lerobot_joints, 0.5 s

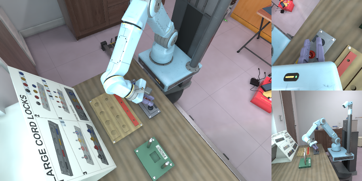R joints -17 33 11 99 20 92 21, 419 324 54, -58 58 -57, 70 71 0, 19. Torso joints 277. Base. Camera 682 561 695, -32 -43 -85, -83 55 4
{"j1.pos": -16.7, "j2.pos": 33.0, "j3.pos": 10.9, "j4.pos": 99.1, "j5.pos": 19.5, "j6.pos": 92.0, "j7.pos": 21.3, "grip.pos": 26, "t1.pos": 277.2, "forward.pos": 0.0, "left.pos": 0.0, "turn_left.pos": 0.0}

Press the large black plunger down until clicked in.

{"j1.pos": -17.8, "j2.pos": 26.8, "j3.pos": 9.7, "j4.pos": 104.4, "j5.pos": 24.1, "j6.pos": 88.8, "j7.pos": 25.4, "grip.pos": 81, "t1.pos": 276.9, "forward.pos": 0.0, "left.pos": -0.1, "turn_left.pos": 0.0}
